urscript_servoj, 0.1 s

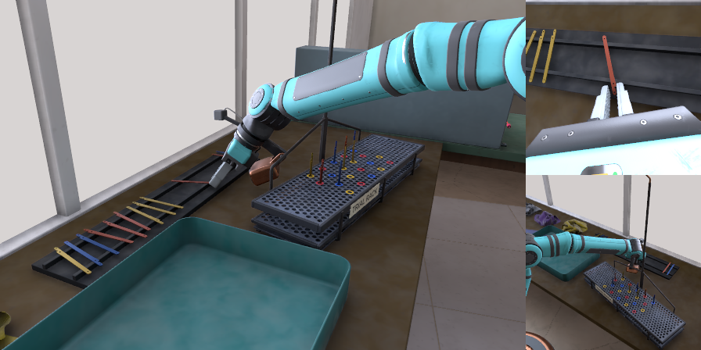R joints 4 19 94 34 46 115, 914 36 32, 43 38 -82, 66 -75 0, 14. Base. Camera 189 600 438, 65 -65 -39, -70 -72 2
servoj([0.0642, 0.3234, 1.6440, 0.5997, 0.8037, 2.0157])
rq_move(223)
set_base([0.000, 0.000, 0.0000])

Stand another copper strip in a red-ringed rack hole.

servoj([0.0644, 0.3252, 1.6423, 0.6005, 0.8066, 2.0118])
set_base([0.000, 0.000, 0.0002])
